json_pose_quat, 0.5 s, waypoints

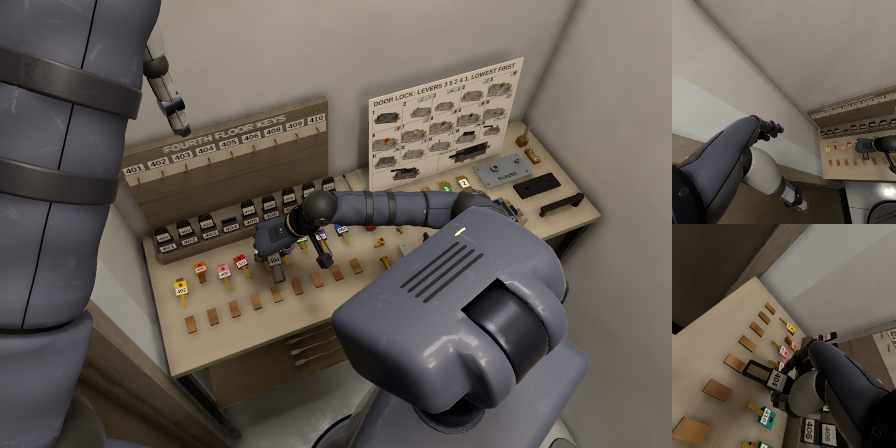R 525 -130 88, 22 -10 -97, 48 88 1, 15, tips 15 26 124, 15 69 125, 7 43 64, -10 41 58, -21 40 53. L 413 49 762, 0 0 -100, -100 0 0, 96, tips 15 12 123, 21 -106 124, 4 -106 125, -13 -107 122, -28 -104 102. Base. Camera 53 176 1061, 37 -40 -84, -73 -69 1
{"right": {"position": [0.525, -0.130, 0.088], "rotation": [0.121, 0.247, 0.961, -0.023], "gripper": 0.015, "thumb": [0.015, 0.026, 0.124], "index": [0.015, 0.069, 0.125], "middle": [0.007, 0.043, 0.064], "ring": [-0.010, 0.041, 0.058], "little": [-0.021, 0.040, 0.053]}, "left": {"position": [0.413, 0.049, 0.762], "rotation": [0.000, 0.707, -0.707, 0.000], "gripper": 0.096, "thumb": [0.015, 0.012, 0.123], "index": [0.021, -0.106, 0.124], "middle": [0.004, -0.106, 0.125], "ring": [-0.013, -0.107, 0.122], "little": [-0.028, -0.104, 0.102]}, "base": [0.000, 0.000, 0.000]}

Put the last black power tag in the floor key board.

{"right": {"position": [0.593, -0.118, 0.128], "rotation": [0.361, 0.219, 0.903, -0.079], "gripper": 0.000, "thumb": [0.016, 0.041, 0.120], "index": [0.017, 0.055, 0.121], "middle": [0.007, 0.045, 0.062], "ring": [-0.011, 0.043, 0.056], "little": [-0.022, 0.042, 0.051]}, "left": {"position": [0.412, 0.048, 0.762]}}
